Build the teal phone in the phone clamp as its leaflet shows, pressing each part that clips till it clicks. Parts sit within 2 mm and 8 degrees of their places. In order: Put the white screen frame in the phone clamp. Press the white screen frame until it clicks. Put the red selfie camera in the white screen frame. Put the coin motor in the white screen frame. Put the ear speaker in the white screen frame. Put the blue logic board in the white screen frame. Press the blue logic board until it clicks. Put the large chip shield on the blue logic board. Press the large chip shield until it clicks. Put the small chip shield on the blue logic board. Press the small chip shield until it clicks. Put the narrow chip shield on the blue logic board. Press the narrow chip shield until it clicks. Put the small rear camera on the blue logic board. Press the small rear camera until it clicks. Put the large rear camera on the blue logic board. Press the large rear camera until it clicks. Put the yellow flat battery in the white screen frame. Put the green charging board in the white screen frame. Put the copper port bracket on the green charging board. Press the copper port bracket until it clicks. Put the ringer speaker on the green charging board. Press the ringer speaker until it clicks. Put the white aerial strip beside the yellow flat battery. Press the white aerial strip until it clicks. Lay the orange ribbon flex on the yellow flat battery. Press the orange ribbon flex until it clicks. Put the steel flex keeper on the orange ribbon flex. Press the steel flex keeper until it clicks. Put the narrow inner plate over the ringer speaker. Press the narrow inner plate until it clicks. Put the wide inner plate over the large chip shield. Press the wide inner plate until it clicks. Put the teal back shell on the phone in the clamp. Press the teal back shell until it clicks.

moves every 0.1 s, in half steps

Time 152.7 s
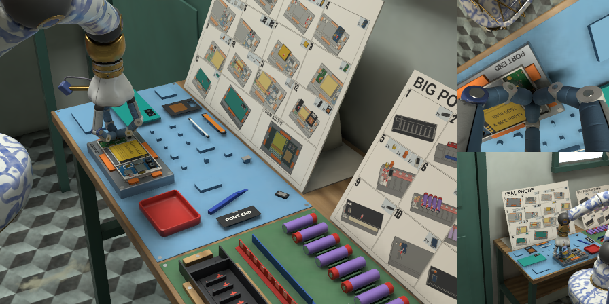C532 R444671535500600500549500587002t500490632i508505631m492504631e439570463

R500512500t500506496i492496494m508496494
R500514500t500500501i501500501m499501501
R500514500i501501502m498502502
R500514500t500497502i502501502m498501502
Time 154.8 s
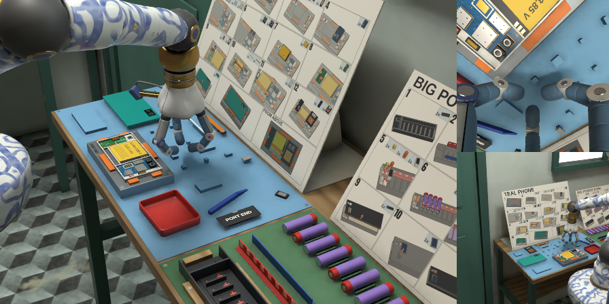C532 R481667517499600501569500572023t500480632i517510633m483509633e439577453

R599500452499516497500
R599502452499518497500
R599504452499518497500
R602504450499518497500
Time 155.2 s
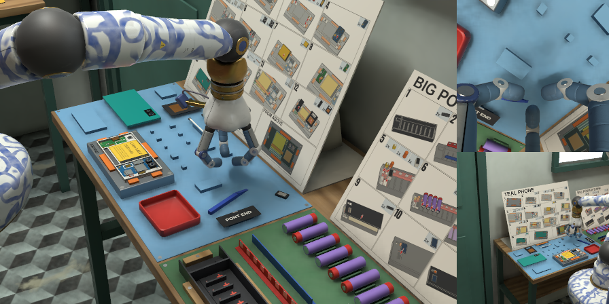C532 R505668505499600501579500561023t500480632i517510633m483509633e444585454

R601506452499518497500
R600506454499518497500
R593508456499516497500
R571524467497514497500
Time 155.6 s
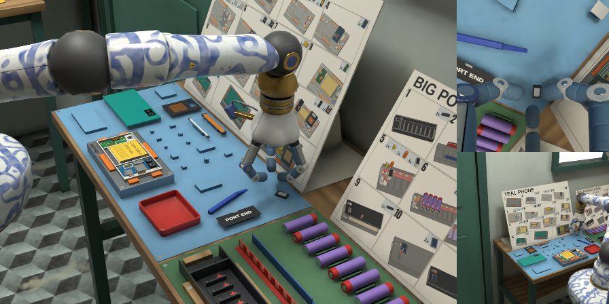C532 R526669495498600501586501550023t500480632i517510633m483509633e452596462

R545536480497512497500
R525526489
R510510497499502497500
hold
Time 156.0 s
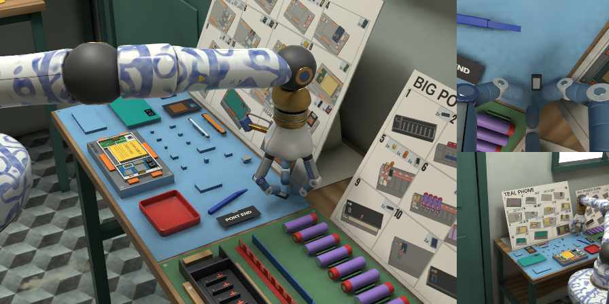C532 R531674493499600500589501546023t500480632i517510633m483509633e455602467

hold
hold
R501502504
R504508508
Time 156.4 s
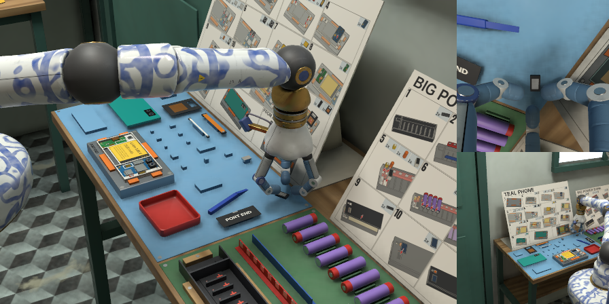C532 R531674494500600500589500547023t500480632i517510633m483509633e455602467

R504512506
R502514501
R500512500
R500512500
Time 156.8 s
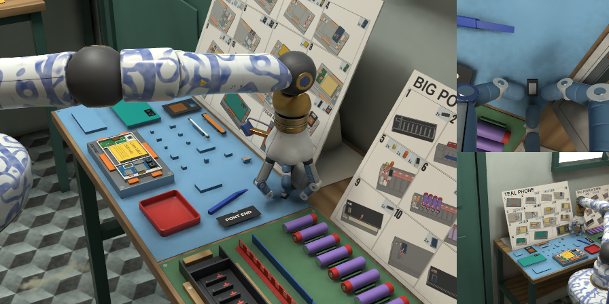C532 R531677494500600500588500547023t500480632i517510633m483509633e455604468

R500510500
hold
R500502500
Rt500503500i498499500m503499500
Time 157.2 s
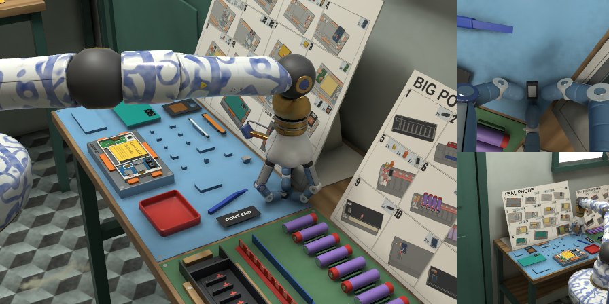C532 R531679494500600500588500547023t500480632i517510633m483509633e455605468

Rt500505500i496498500m505498500
Rt500505500m505497500
Rt500504500i496497500m505497500
Rt500504500i496497500m505497500
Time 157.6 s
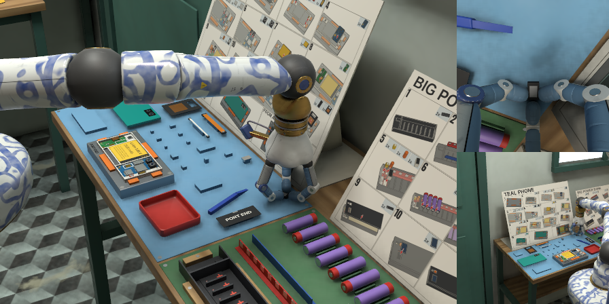C532 R531679494500600500588500547013t500485633i514508633m489506633e455605468

Rt500499500i500500499m505497500
Ri500500499m505497500
Rm505497500
Rt500502499i497498499m502499498
